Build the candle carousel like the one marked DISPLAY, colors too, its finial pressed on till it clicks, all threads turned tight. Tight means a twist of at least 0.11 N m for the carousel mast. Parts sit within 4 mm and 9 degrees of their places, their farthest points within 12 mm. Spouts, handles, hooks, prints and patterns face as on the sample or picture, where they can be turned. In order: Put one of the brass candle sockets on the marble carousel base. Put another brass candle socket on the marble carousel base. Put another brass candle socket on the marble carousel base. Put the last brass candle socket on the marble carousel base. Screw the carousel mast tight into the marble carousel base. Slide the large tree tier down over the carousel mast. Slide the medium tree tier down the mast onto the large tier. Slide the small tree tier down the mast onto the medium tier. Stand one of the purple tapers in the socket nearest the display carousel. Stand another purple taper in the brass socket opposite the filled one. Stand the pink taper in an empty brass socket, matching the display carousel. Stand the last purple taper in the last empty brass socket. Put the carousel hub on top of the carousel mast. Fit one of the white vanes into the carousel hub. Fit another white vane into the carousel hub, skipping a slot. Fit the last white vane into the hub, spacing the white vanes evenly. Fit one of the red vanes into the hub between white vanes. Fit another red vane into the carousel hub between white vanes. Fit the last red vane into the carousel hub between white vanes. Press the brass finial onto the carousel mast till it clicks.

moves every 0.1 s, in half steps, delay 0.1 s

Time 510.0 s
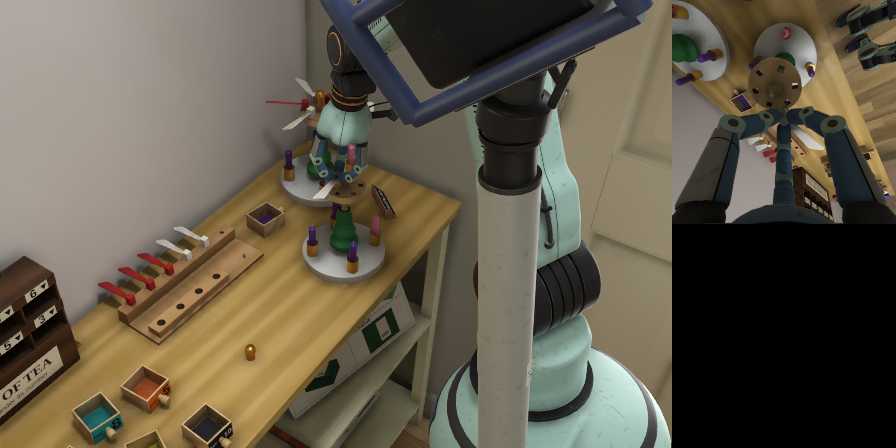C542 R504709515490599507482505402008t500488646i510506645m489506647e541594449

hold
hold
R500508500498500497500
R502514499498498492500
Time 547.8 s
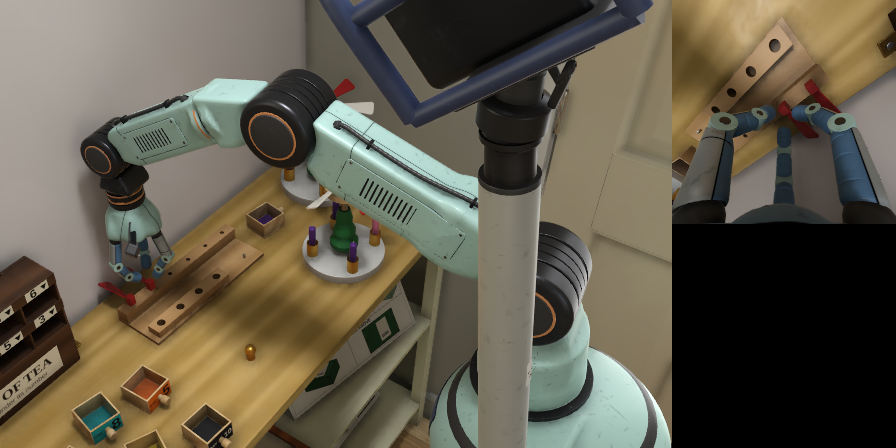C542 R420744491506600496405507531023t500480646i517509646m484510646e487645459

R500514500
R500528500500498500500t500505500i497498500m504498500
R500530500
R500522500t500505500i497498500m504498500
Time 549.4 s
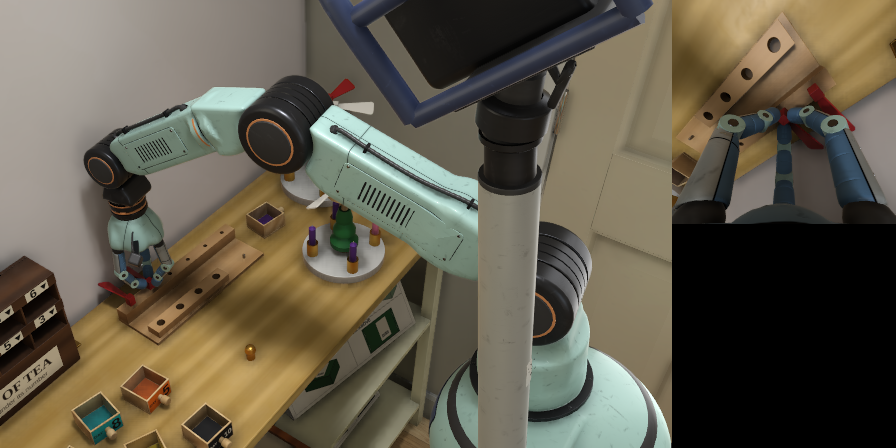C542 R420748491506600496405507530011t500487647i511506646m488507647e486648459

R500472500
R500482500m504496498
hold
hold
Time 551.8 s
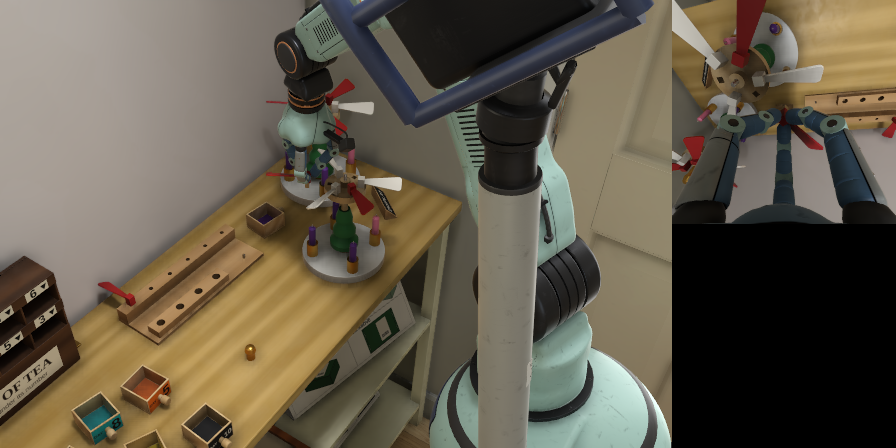C542 R492709518498599511405502470008t500488646i510505645m489506646e533598453

R538494515503490498500
R517498506
Rt499518490
R501500502t499518490
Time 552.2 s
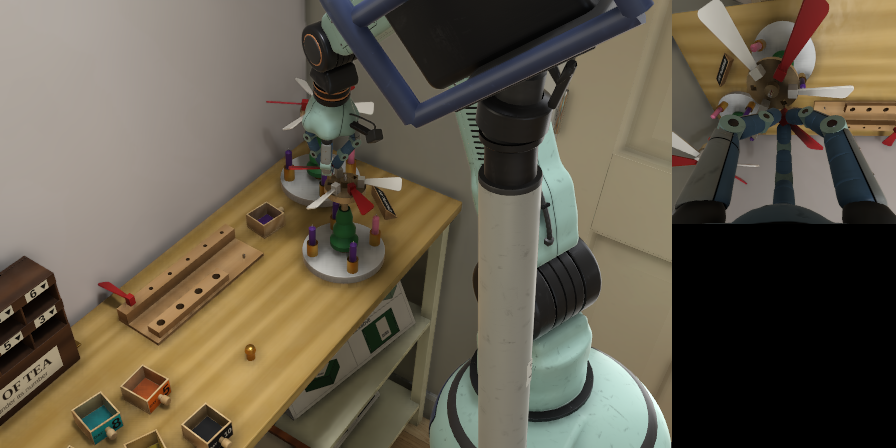C542 R500708521498599513407503464008t500488646i510505645m489506646e538596452

Rt499518490m523484483
hold
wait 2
R500502500499504498500
R499504503498510497500
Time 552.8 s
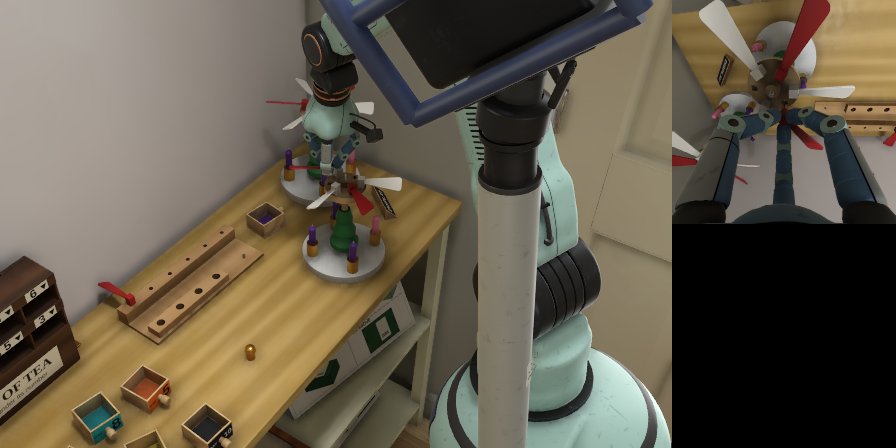C542 R500708521498599513407503464008t500488646i510505645m489506646e538596452

R498508504497516495500
R498510504496518493500
R498512504496514493500
R499514503497508495500
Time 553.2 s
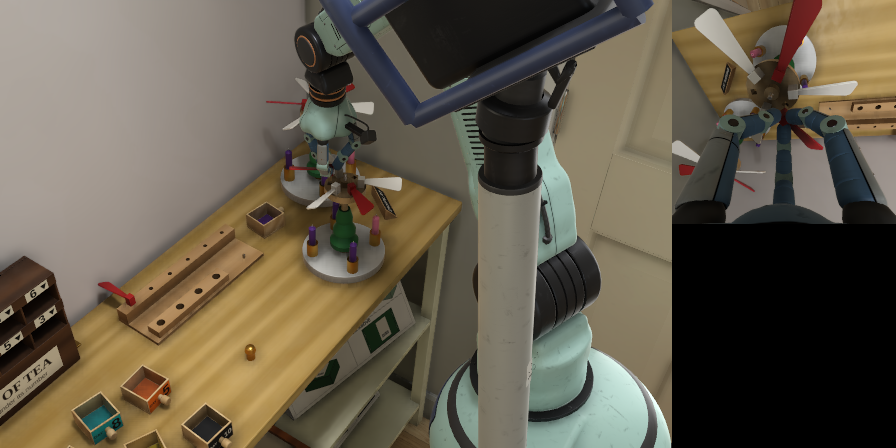C542 R500709522503599511404506474008t500488646i510505645m489506646e536597454

R499514503
R500516500
R500518500
R500516500
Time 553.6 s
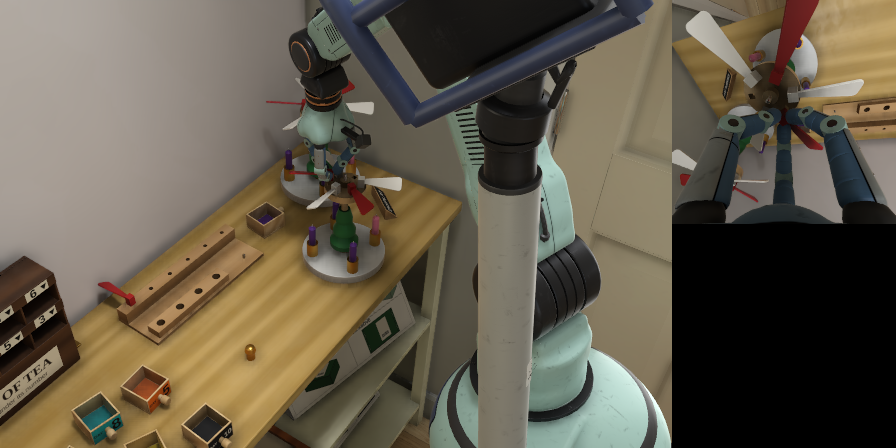C542 R500713522506599510403508478008t500488646i510505645m489506646e534599456

R502518499t499520488i479489485m526482479
R502522499t499522487i476488483m528481476
R503524501t499525484i474486480m531480472
R503524501t499525484i475487481
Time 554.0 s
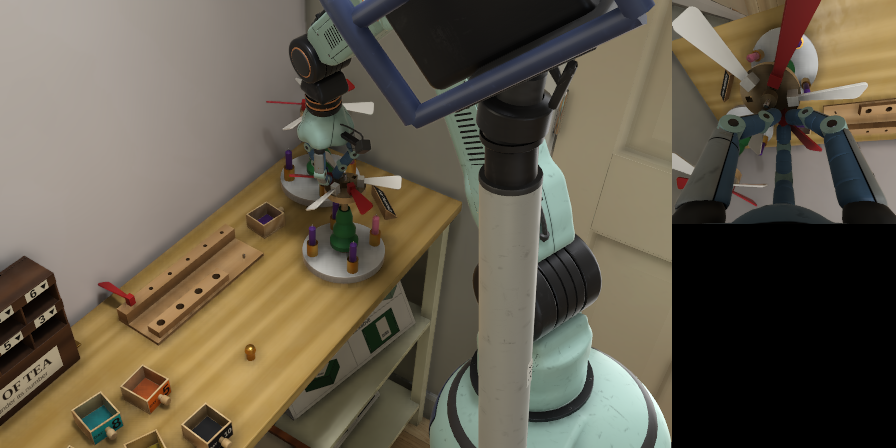C542 R500715522506599510403508478008t500488646i509505644m489506646e533600457

Rt499524484m530480473
Ri474484479m531483476
R502518499
hold
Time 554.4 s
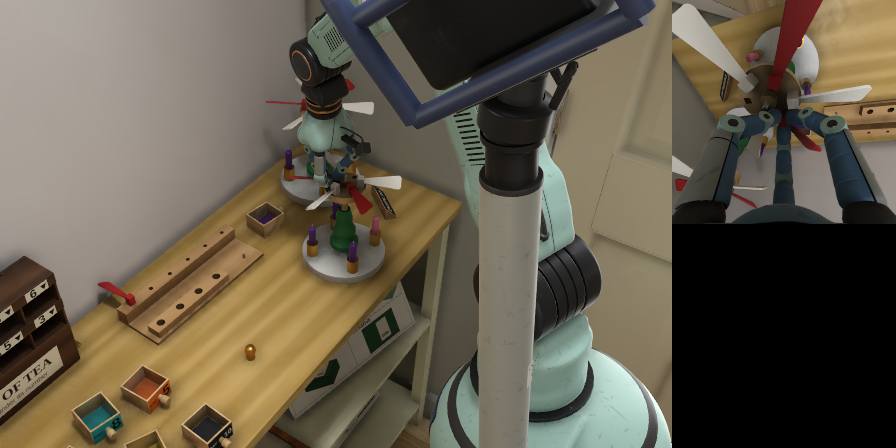C542 R500716522505599511403508478007t500488645i509505644m489506646e533600458

hold
R503508501t500518490i479488485m524486483
R502500499t500506497i492496496m509495496
R502500499t500499500i501500500m499500500
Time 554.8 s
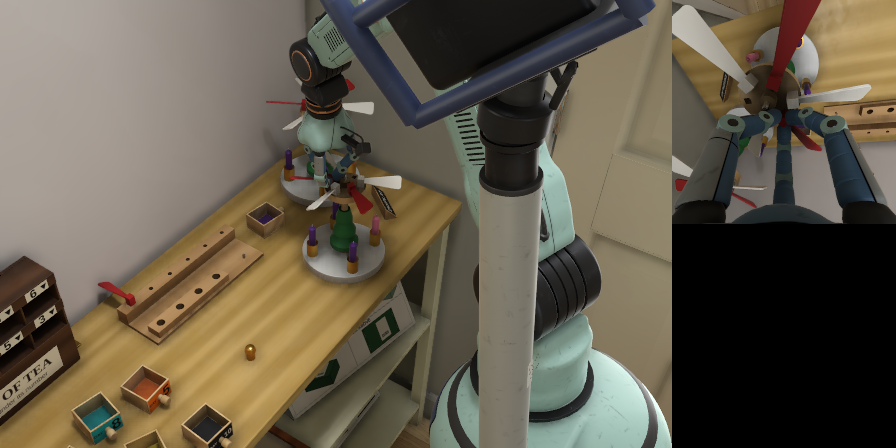C542 R500716522506599510403508478007t500488645i509505644m489507646e533600458

R500500500t500498500i502501500m499501500
R498500501
R496500500
hold
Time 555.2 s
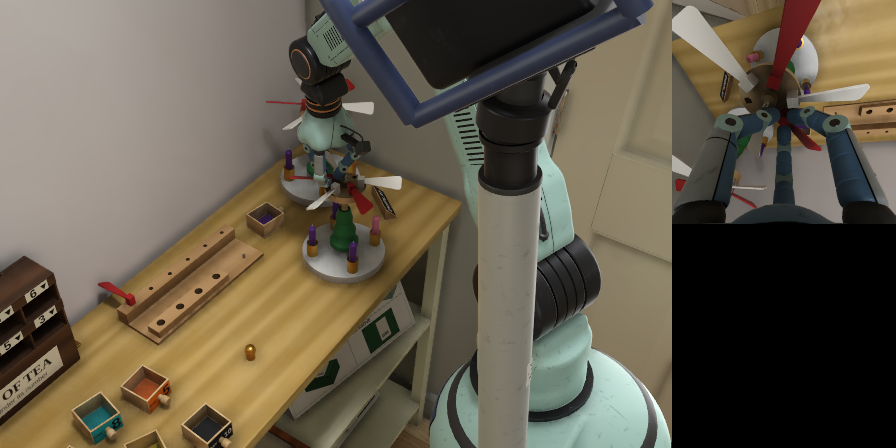C542 R500715522506599510403508478013t500486646i511507645m487508647e533600458

hold
Rt500501499
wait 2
R500496500t500502499
R500490500
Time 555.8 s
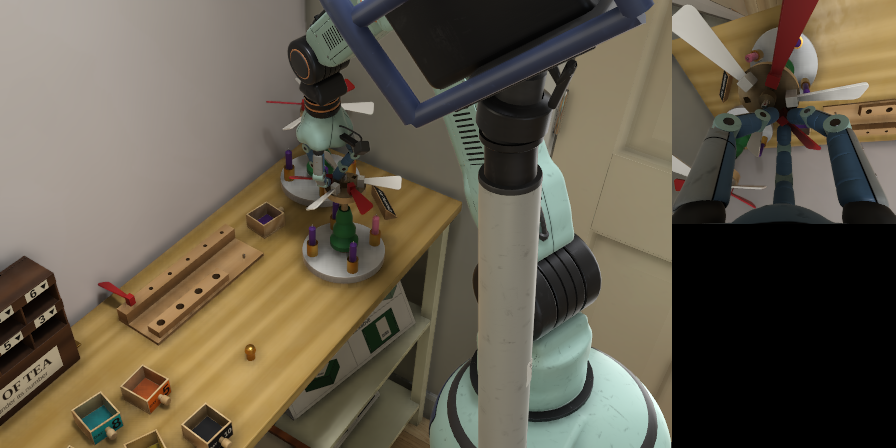C542 R499715522506599510403508478013t500485646i511507644m487508646e533600458

R498478501
R503468498498502501500t500500499i501501500m498501500
R527472482493502504500t500498500i502501500
R547482466486502508500t500496501i504502501m497502500
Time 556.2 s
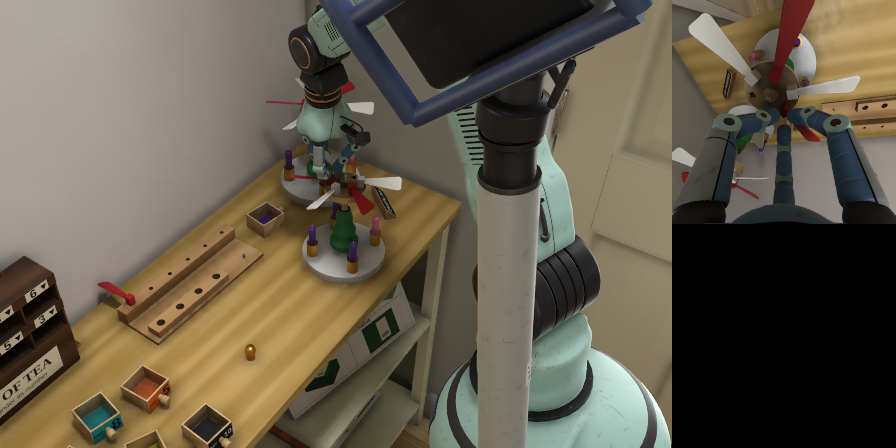C542 R500710522505599509403507478014t500485645i512507644m486508646e534599456

R548490468487504510500t500496502i504502502
R537498477490504506500
R518502487i502501501
Rt500499500
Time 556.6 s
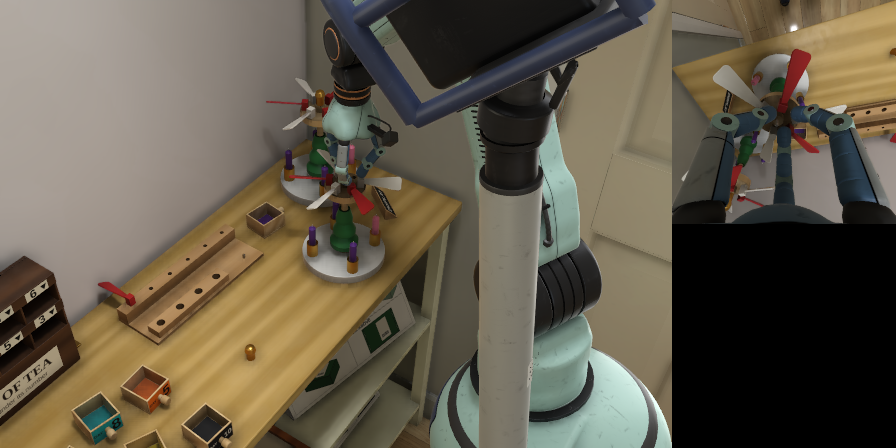C542 R509708515500600500402500480021t500481647i515509646m484510646e540595452

hold
R500500500
Ri501500500
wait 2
R503508501t500505500i496498500m504498500
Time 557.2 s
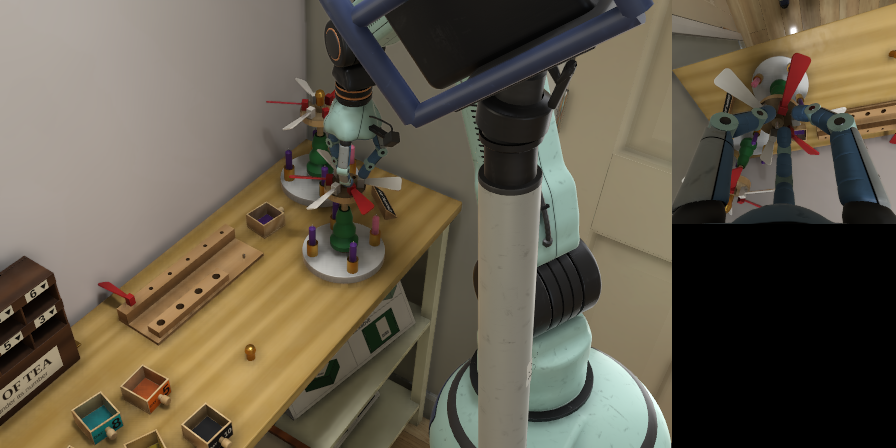C542 R509708515500600500402500480023t500481646i517509646m484510646e540595452

R504514500
R503510501t500505500i496498500m504497500
Rt500505500i496498500m504497500
Rt500505500i496498500m504497500
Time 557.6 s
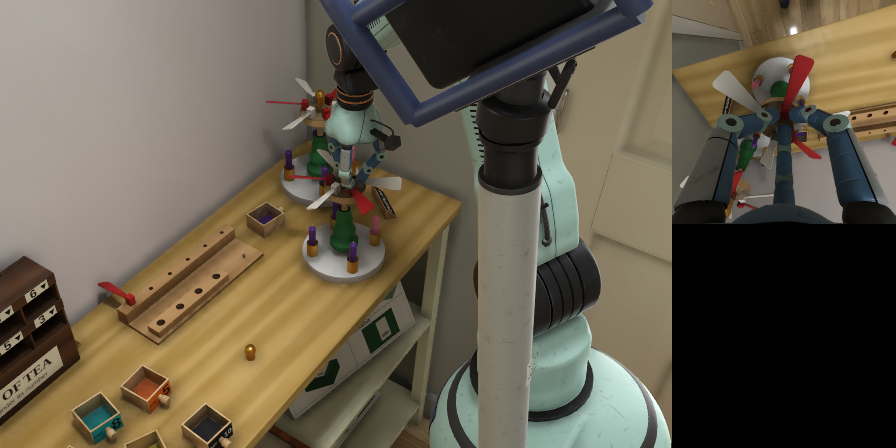C542 R510710515500600500402500480013t500486646i513507646m487507646e540595452

Rt500505500i496498500m504498500
R500504500t500505500i496498500m504498500
R500510500t500505500i496497500m504498500
R500512500t500504500i496497500m504497500
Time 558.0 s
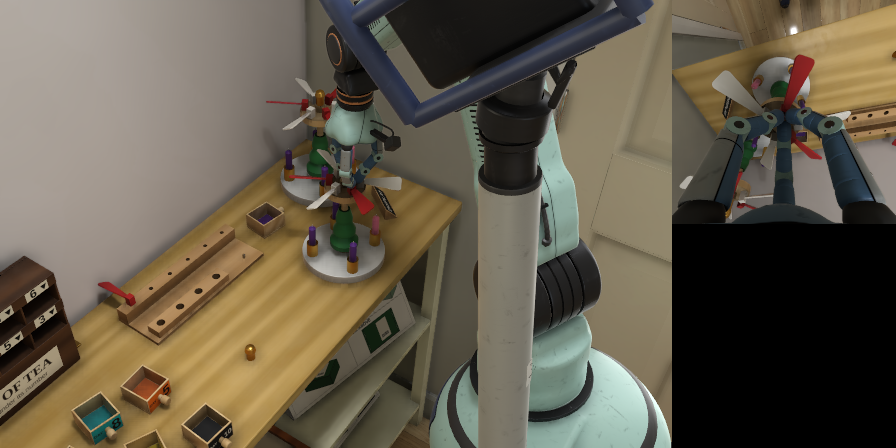C542 R510711515500600500402500480002t500492647i509505647m492505647e540595453

R500512500i495497500m504497500
R500514500t500503498i495497497m504497498
R502518499t500504497m504498497
R502522499i495498496
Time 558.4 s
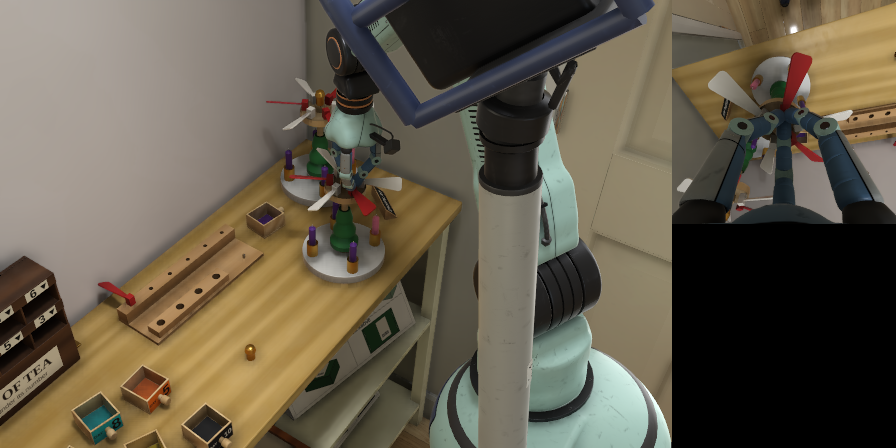C542 R510712515500600501402500480000t500493647i508504648m494503646e540596453

R502524499t500507496i491496494m507496496
Rt500510495i487493492m511494494
Rt500510495i486493492m512493494
Rt500511494i485492491m512493493
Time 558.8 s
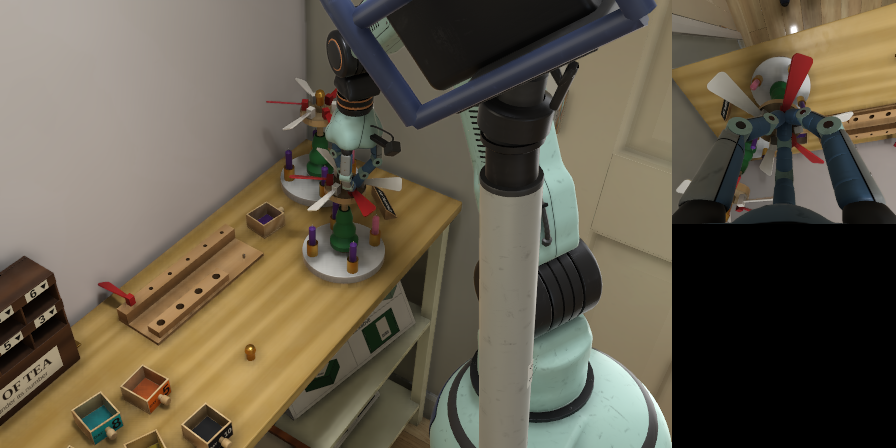C542 R510713515500600501402500480000t500493646i508504646m495504645e539596454

Rt500512494i484491490m513492492
R500520500
R500512500t500513493i482490489m514491491
R501502502t500514492i481489488m515490490
R501494502i480489487m516490489
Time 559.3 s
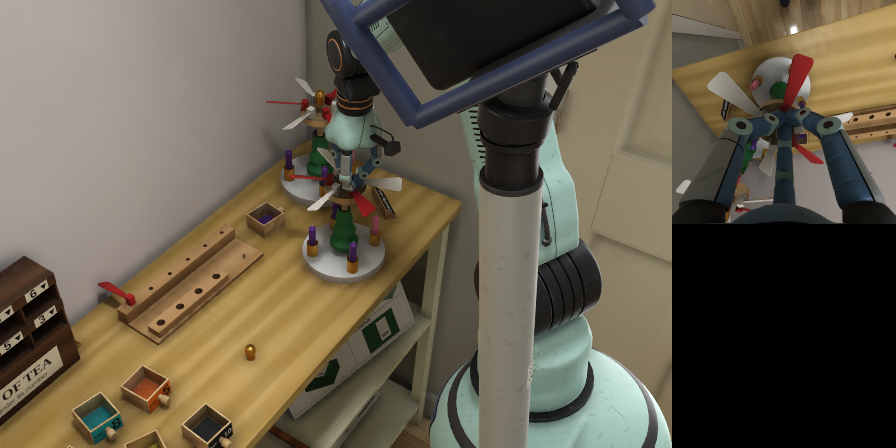C542 R510713515500600500402500480000t500494646i508505646m495504645e540596454

R500486500t500515491
Rt500509494i488492491m510493492
R500496500t500497498i500500497m499500498
Rt500489500i508505500m491505501
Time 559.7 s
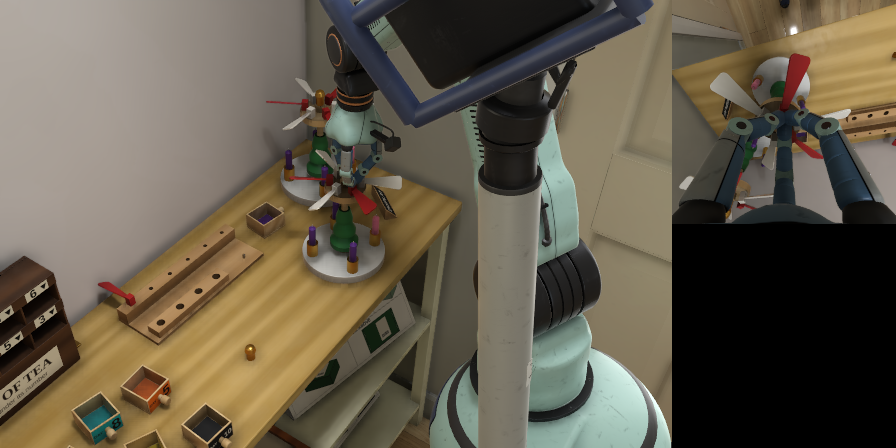C542 R510711515500600500402500480000t500494646i506504646m495504645e540595453

Rt500489501i509505501m490505502
hold
Rm496502501
hold
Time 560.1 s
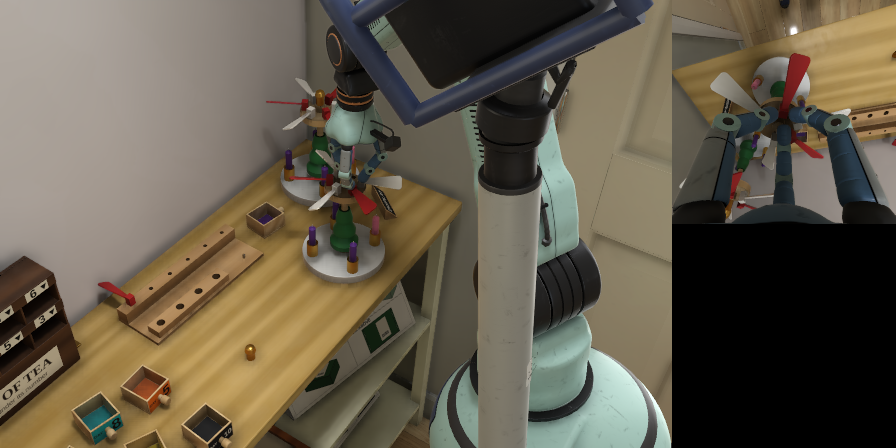C542 R510711515500600500402500480017t500483646i514508646m486508646e540595453

hold
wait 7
R498486501
R492472498t500499500i501501500m498501500
R468474488500504500500
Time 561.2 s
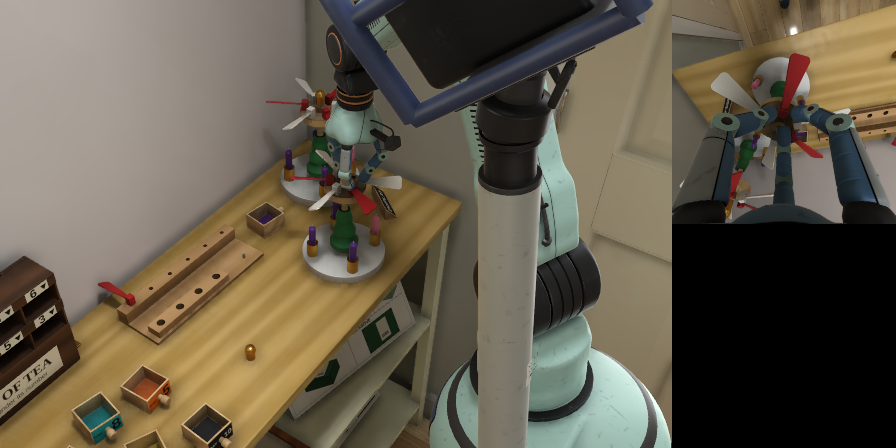C542 R510710515500600500402500480020t500482646i516509646m485509647e540595452

R443486480500508500500t500499500m499501500
R421496474499510498500
R410502471499512498500
R406512468500512500500
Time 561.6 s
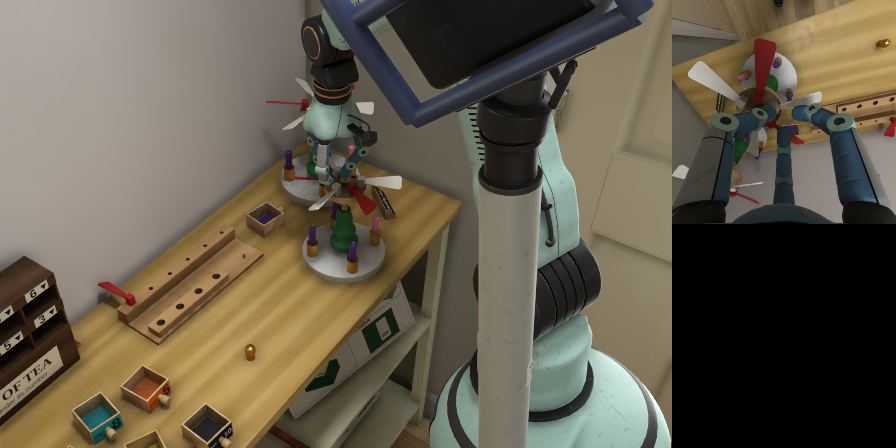C542 R499706511501600500401501485022t500481646i517510646m483510647e538595450

R409520469498512501500
R410530471497514499500
R413538471499516498500
R413542471500516500500
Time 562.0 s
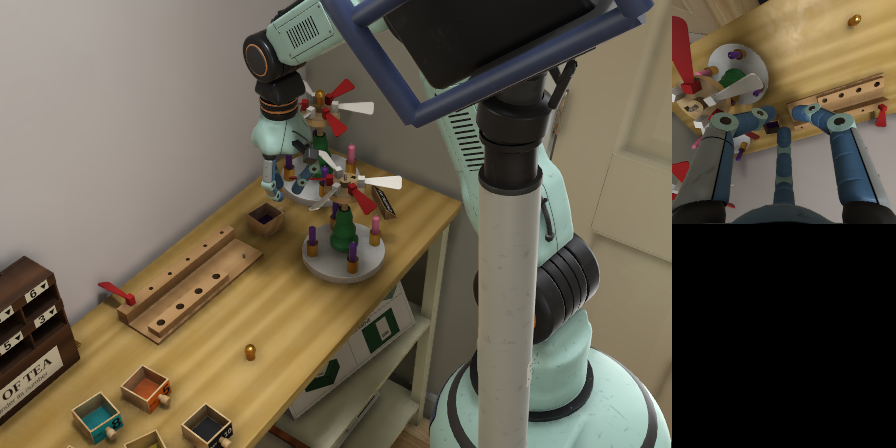C542 R478710504502600499400502495023t500481646i517510646m483510647e528600453

R414544470500514500500
R417544471500514500500
R415544472498514501500
R415544472498514501500
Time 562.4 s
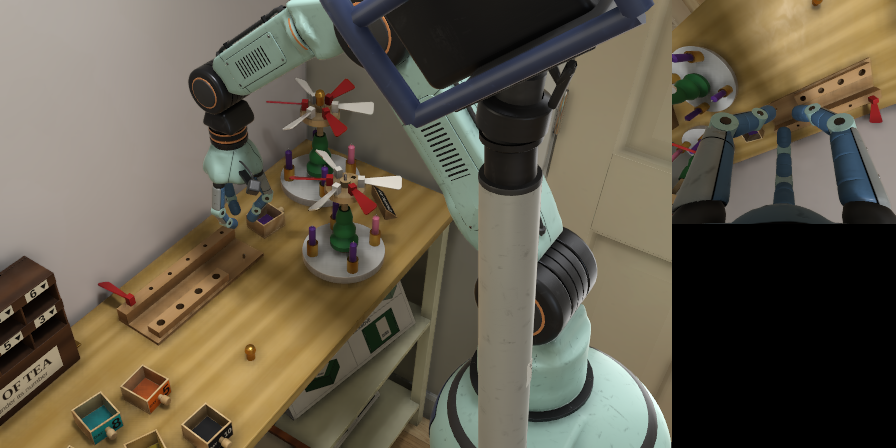C542 R459719498503600499400503507023t500481646i517510646m483510647e515608455

R415546472500514500500
R415546472500512500500
R414544470500512500500
R414544470500514500500
